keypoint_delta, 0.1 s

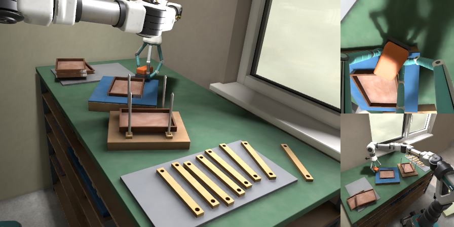R -70 430 1239, -10 99 -12, 82 1 -58, 36, tips 0 -42 198, 4 15 193, -5 15 194. Base. Camera 1290, 4 44 90, 100 -8 0

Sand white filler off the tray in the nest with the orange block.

R484502497512500491487500509t500537491i491482494m505472492
